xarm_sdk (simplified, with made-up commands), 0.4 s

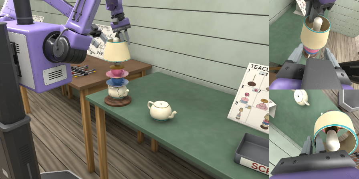R 482 -183 341, 19 -22 -96, -63 72 -29, 17. L 449 -38 325, -1 -82 -57, -100 1 0, 75. Base. Camera -458 -942 594, 74 55 -40, 60 -80 0
right.set_servo_cartesian([482.4, -183.0, 341.1, -163.3, -0.1, -138.8])
right.set_gripper_position(150)
left.set_servo_cartesian([449.0, -38.5, 324.6, -179.8, -55.1, -91.0])
left.set_gripper_position(678)
base.move(0.0, 0.0, 0.0)

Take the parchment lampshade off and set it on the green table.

right.set_servo_cartesian([482.5, -182.8, 341.2, -163.4, -0.1, -138.8])
right.set_gripper_position(0)
left.set_servo_cartesian([449.1, -38.4, 324.5, -179.9, -55.1, -91.0])
